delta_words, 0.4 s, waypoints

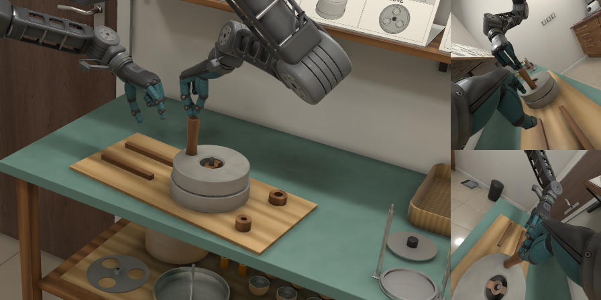R -16 721 1582, 1 100 0, -77 1 63, 0, tips 15 41 124, 23 50 125, 6 50 125, -10 41 61. L -122 786 1670, 34 91 -25, -75 42 51, 41, tips 15 -9 124, 15 -85 125, 6 -44 74, -10 -40 66. Base. Camera 927, 4 46 89, 100 -8 0

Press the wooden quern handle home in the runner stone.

R right 2 down 17 near 3 tipaway 0t502516494i498492497m499492496r500500500 L up 1 tipaway 0 close 1t500501500i500499500m500500500r500500499 B500500500
